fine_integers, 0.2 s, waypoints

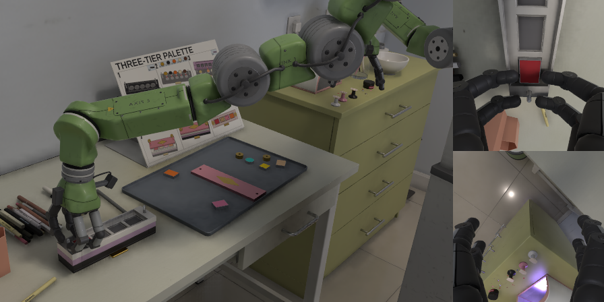R 436 -259 203, 0 0 -100, 60 80 0, 126, tips 18 -74 147, 18 74 147, -18 74 147, -18 -74 147. L 340 690 44, -2 13 -99, -99 -14 0, 26, tips 18 22 130, 18 -20 130, -18 -17 129, -18 17 129. Base. Camera -502 1012 695, 69 -57 -44, -61 -79 6
43601,-25876,20335,-9953,-29783,-34,12610,1842,-7384,14667,1842,7366,14673,-1842,7367,14673,-1842,-7366,14673,34043,69037,4403,-23071,19991,1474,2647,1835,2242,12991,1842,-2005,13019,-1842,-1718,12932,-1842,1727,12924,0,0,0

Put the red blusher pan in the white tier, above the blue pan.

43540,-25850,20356,-9776,-29837,-1,12610,1842,-7381,14668,1842,7362,14674,-1842,7362,14674,-1842,-7362,14674,34092,68944,5370,-23205,19933,1419,2999,1834,2344,13029,1842,-2172,13124,-1842,-1744,12926,-1842,1752,12918,67,-61,0
